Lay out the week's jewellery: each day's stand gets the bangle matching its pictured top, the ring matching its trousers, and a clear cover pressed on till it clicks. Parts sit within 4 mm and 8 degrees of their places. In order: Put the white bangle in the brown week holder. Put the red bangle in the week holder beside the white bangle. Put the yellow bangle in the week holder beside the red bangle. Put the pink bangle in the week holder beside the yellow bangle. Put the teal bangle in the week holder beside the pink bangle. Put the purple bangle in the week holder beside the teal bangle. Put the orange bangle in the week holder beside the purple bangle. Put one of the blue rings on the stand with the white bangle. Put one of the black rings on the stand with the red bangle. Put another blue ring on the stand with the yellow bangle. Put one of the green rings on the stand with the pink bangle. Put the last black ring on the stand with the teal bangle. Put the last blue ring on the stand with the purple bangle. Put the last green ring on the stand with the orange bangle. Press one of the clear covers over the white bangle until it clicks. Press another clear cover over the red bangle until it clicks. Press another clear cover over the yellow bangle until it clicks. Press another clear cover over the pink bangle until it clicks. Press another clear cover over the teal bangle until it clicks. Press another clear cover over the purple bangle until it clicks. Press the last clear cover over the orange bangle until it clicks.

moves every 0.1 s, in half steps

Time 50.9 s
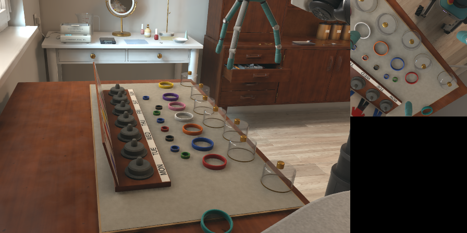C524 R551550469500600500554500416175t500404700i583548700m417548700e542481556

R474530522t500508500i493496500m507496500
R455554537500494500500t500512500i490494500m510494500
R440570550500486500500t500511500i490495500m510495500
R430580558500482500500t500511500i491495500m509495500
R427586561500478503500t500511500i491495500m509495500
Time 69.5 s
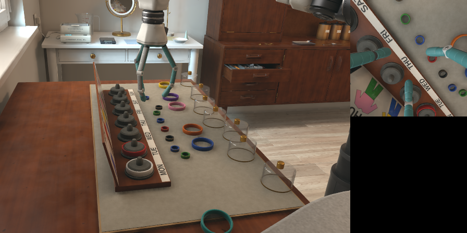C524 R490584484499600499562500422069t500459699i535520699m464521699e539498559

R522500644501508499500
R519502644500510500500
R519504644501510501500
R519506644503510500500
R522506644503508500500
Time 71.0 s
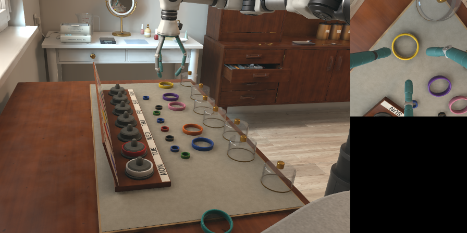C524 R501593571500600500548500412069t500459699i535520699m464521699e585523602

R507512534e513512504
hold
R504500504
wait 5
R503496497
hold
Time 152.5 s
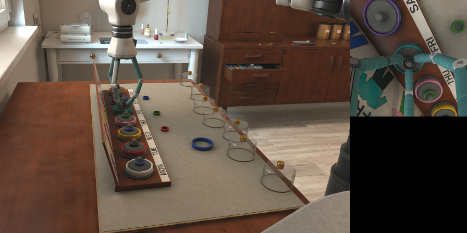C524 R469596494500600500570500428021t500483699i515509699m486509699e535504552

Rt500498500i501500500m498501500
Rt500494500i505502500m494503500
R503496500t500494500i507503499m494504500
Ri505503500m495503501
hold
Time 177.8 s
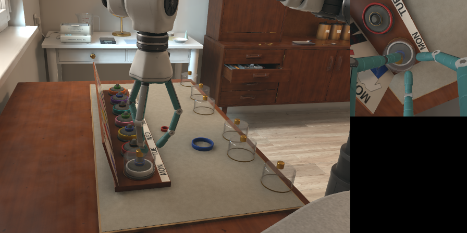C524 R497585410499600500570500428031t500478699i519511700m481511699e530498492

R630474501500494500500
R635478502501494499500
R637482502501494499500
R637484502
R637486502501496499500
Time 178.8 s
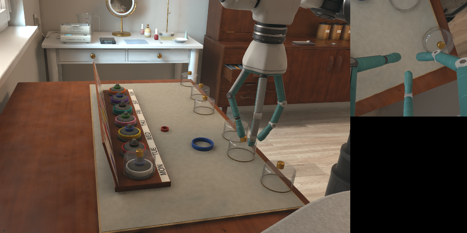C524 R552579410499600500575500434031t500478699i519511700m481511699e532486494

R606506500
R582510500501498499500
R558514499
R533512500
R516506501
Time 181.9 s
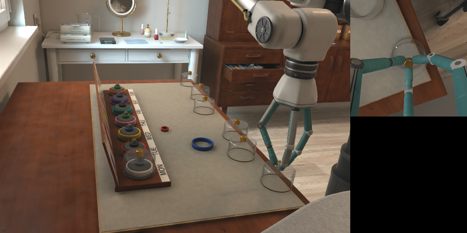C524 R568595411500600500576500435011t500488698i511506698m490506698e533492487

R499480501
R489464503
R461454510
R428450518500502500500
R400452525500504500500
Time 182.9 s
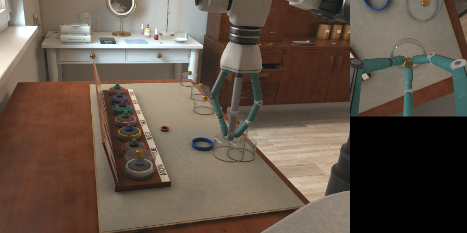C524 R537581418500600500574500432011t500488698i511506698m490506698e530489505

R375472531
R374474533499504501500
R372476532499504501500t500507498i491495497m509493497
R374478533499506501500m509493496
R375484531i491494496
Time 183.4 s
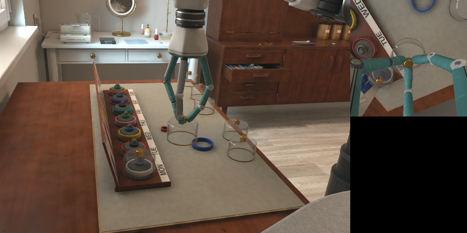C524 R510576425501600500571499430011t500488698i511506698m490505698e529490512

R378488531501506501500t500508497m510493495
R388496530i490494496
R405504526t500509497
R431514518m511493496
R457520512m511492496
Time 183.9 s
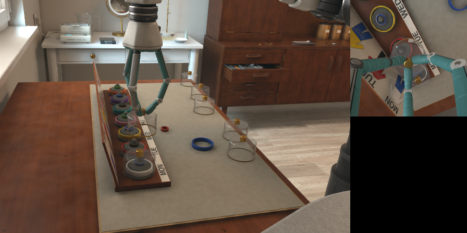C524 R488576431501600500569500428011t500488698i511506698m490505698e528494510

R478514506i489493496
R492506503500500503500
hold
hold
hold
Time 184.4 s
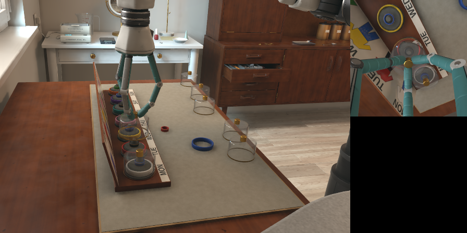C524 R484578432500600500569500428011t500488698i510506698m490505698e528495509

R503516497
R503534497
R503548497
R503548497
R504542498
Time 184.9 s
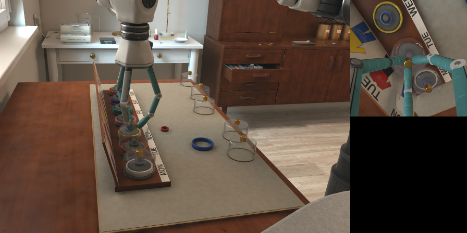C524 R484586431500600501569501428011t500488698i510506698m490505698e528499509

R504534498
R501524499
R503516500
R503514500
R503512500
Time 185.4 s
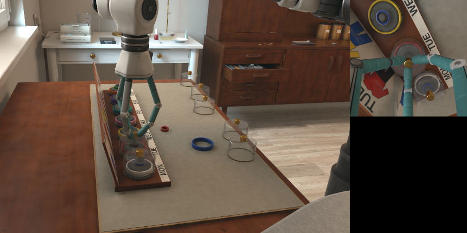C524 R484591431500600500569500428011t500488698i511506698m490505698e527501508

R503512500
R503518500t500510496i488491494m513491494
R503522500t500510497
R501526501
R501526501t500511497i487493496m514493495
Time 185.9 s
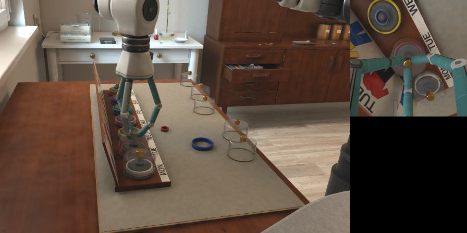C524 R484591431499600500569500428011t500487698i511505697m490504697e527502508

hold
hold
R501530501
R501534501
hold
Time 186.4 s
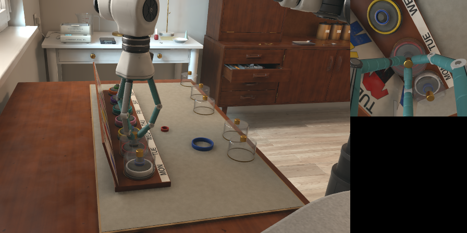C524 R484592431499600500569500428010t500488697i511506697m490504697e527503508

hold
hold
R501514501
R501498501t500508498i490495497m511495497e501492501
R501494501t500503499i497498499m504498499
Rt500499500i501500500m499500500
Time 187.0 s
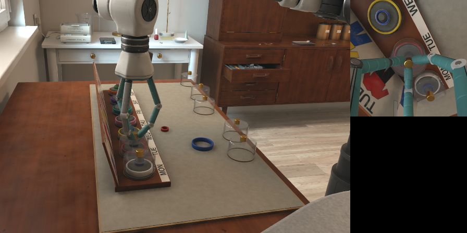C524 R484591431500600500569500428011t500488698i511506698m491505698e527502507

Rt500498500i501500500
Rt500498500i501500500m498500500
Rt500497500i501500500m498500500
Rt500495500i504502500m494503500
Rt500494501i506503501m493504501
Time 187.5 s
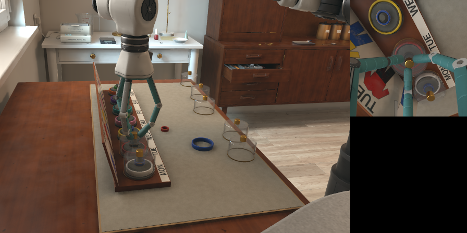C524 R484591431500600500569501428019t500483698i514508698m487507698e527501508

Rt500495501i505503501m494504501
Rt500497501i503502501m497503501
R506494500t500498501
R513478501
R524462503i501501500
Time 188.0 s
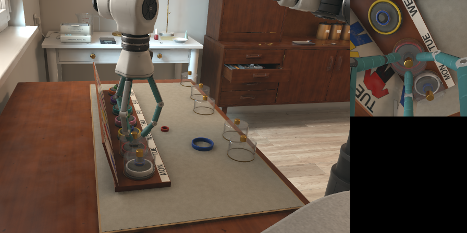C524 R485590431500600500569501428032t500477699i519511699m481511699e527500508

R557454506
R592456512
R619464515
R632470519
R637476520
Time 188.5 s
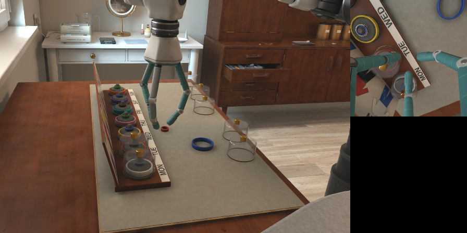C524 R502582434499600500569501428032t500477699i520512699m481511699e528494518

R639480520e507478542
R639484520
R639488520
R638492519e506482522
R637494518e505482513
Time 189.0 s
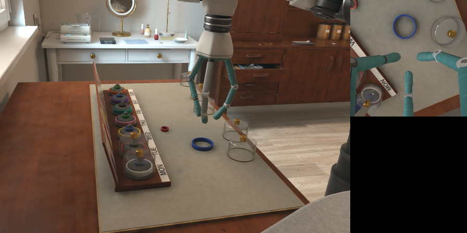C524 R530580438499600500569501428032t500477699i520512699m481511699e530489525

R625500518e503488506
R611504516e501490501
R584510512e500498497
R560514506
R534510504
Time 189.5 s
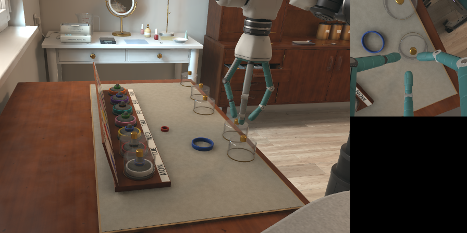C524 R551581441499600500569501428032t500477699i520512699m481511699e531486524

hold
hold
hold
R504498498
hold
R504512498
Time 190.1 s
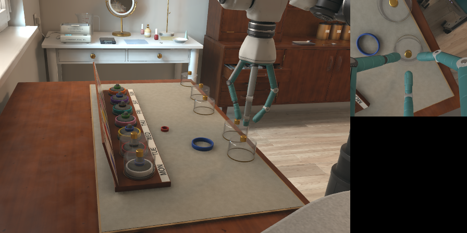C524 R553582441500600500569500428032t500477699i520512699m481511699e530486523

R501536499
R500554500
R500558500
R503550500t500504500i497498500m503498500
R503538500t500504499i495497499m505497499
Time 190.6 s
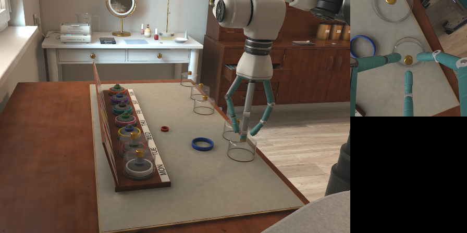C524 R553592441500600500569500428028t500480699i518511699m482510699e529491522

R503524500t500502500i499500500m501500500
Rt500502500i499499500m501499500
R503504500t500506498i493496498m507496498
Rt500501500i499499500m502499500
Rt500504499i494497499m506497499
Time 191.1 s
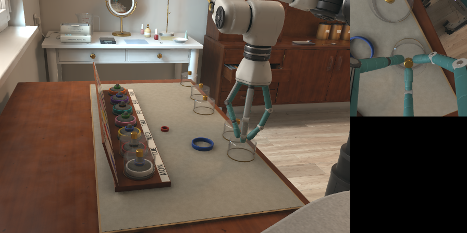C524 R553595441500600500569500428018t500484698i514508698m488507698e529493521

Rt500501502i500500502m500500502
Rt500502501i498499501m502499501
Rt500503501i498499501m497501501
Rt500503499i496498499m504497499
Rt500508497i490494496m511494496
Rt500511496i486491494m516491494
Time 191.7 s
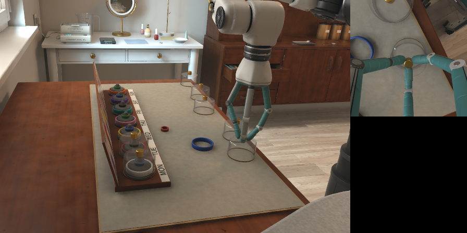C524 R553595441500600500569500428012t500487699i511507699m489506699e529493521

Rt500508497i489493496m511494496
R501488499t500508497i489493496
R497472500
R476456502t500509497i488493495m511493495
R444448508
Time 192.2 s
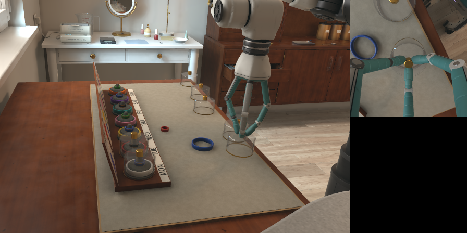C524 R552591441500600500569500428011t500488699i510506699m490506699e529492522

R413446515i488492495m512493495e509486549
R390450518
R380456520i487492495m512492495
R376460519t500510497
R373462519i486492494m513492494
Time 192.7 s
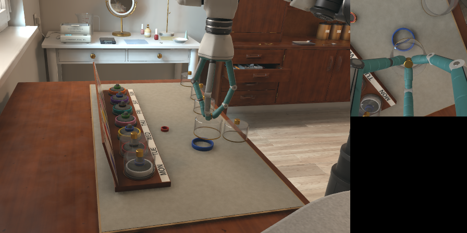C524 R527581445500600500569500428011t500488699i510506699m490505699e531490531

R372466520i486491494
R372468520t500511496m514492494
R372472520e499506499
R372476520i485491494m514491494e497504489
R372480520i485490493e497506483
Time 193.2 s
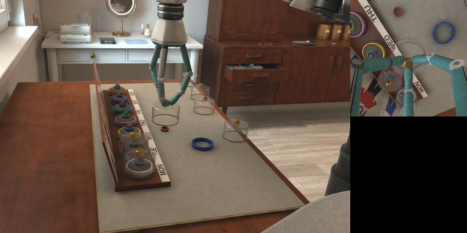C524 R500576449501600500569500428010t500488699i510506699m490505699e531491533

R380488517t500512496m515491494e495510476
R392496517
R416508514
R442518509
R468518505
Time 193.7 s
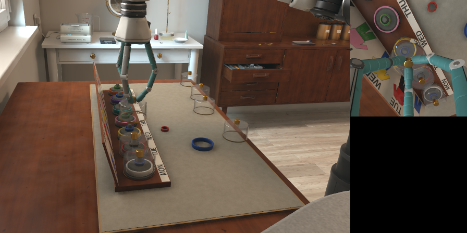C524 R481577452500600500569500428010t500488699i510506699m490506699e529493527

hold
R497502500
hold
hold
R501516499
R501534499
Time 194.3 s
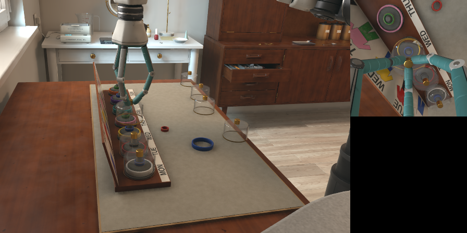C524 R479578452500600500569500428010t500488699i510506699m490506699e529495526

R500548497
R500550497
R501542499m515490493
R503534500
R503524500
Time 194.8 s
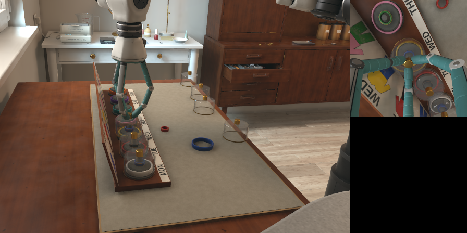C524 R479589452500600500569500428010t500488699i510506699m490505699e528499525

R503518500
R503514500
R503514500
R501516501
R501520501
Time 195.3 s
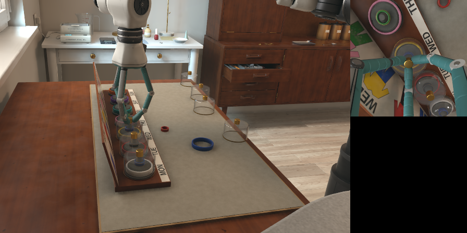C524 R479591452500600500569500428010t500488698i510506698m491505698e528500525

R500526500
R500532500t501511497m514490494
R500536503t500512496i484491494m515491494
R500538503
R500540503
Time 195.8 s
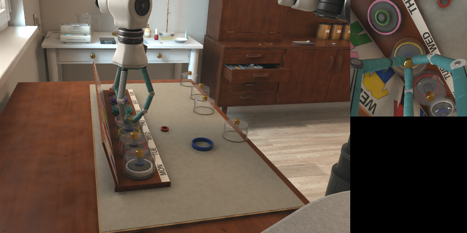C524 R479592452499600500569501428010t500488698i511506698m491505698e528501525

hold
hold
R500518503
R500500503t500509498i488493497m512493497
R500496503t500503499i496498499m504498499
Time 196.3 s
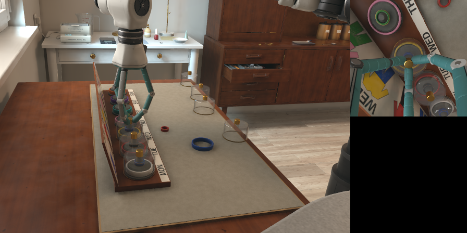C524 R479592452499600500569500428010t500488698i511506698m491506698e528501525

Rt500499500i501500500m499500500
R503496503t500498500m499500500
Rt500498500i501500500m498500500
Rt500497500i502500500m498500500
R503496500t500495500i504502500m494502500
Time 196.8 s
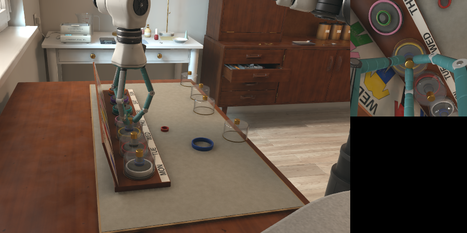C524 R479591452500600500569500428016t500486698i513508698m489508698e528501525

Rt500494501i506503501m492503501
Rt500495501
Rt500496501
R506494500
R510480501
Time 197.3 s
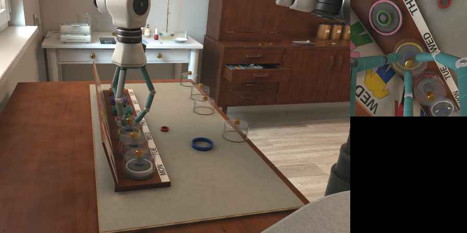C524 R479591452500600500569500428030t500478699i519511699m481511699e528501525

R521464503
R551456509e508474532
R586458517e515468555
R613464523
R626472527
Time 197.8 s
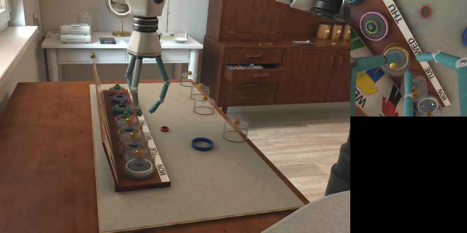C524 R488585454499600500569501428031t500478699i519511699m481511699e530495533

R630478525
R631482526
R631484526
R633486525
R633488525e519492545
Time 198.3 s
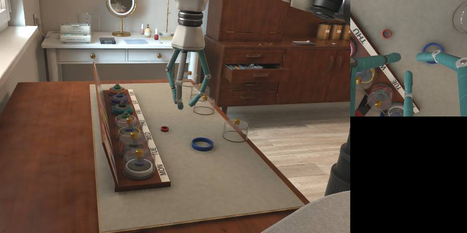C524 R514581460499600500569501428031t500478699i519511699m481511699e534493546

R633490525
R631492526
R628496526
R617502524
R601506520e506500514
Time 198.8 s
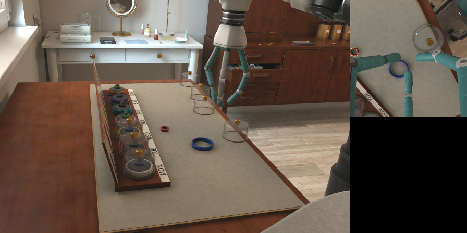C524 R543580465499600500569501428031t500478699i519511699m481511699e537491552

R577510514
R554512509
R533510506
hold
hold
